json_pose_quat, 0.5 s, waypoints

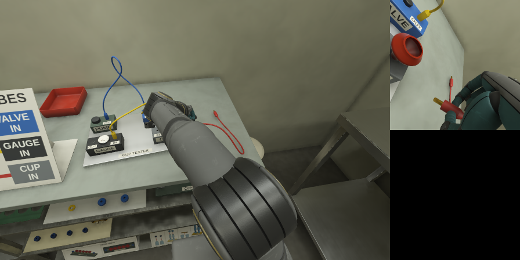R 469 72 103, -6 -35 -93, 92 -39 9, 2, tips 15 28 90, 15 48 92, 5 37 53. Base. Head -10 46. Camera 19 145 558, 68 -12 -72, -17 -98 0
{"arm": {"position": [0.469, 0.072, 0.103], "rotation": [0.135, 0.823, 0.538, -0.122], "gripper": 0.002, "thumb": [0.015, 0.028, 0.090], "index": [0.015, 0.048, 0.092], "middle": [0.005, 0.037, 0.053]}, "base": [0.000, 0.000, 0.000], "head": [-0.176, 0.803]}

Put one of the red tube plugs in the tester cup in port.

{"arm": {"position": [0.448, 0.103, 0.106], "rotation": [0.239, 0.710, 0.632, -0.196], "gripper": 0.000, "thumb": [0.017, 0.044, 0.080], "index": [0.019, 0.032, 0.081]}, "head": [-0.174, 0.802]}
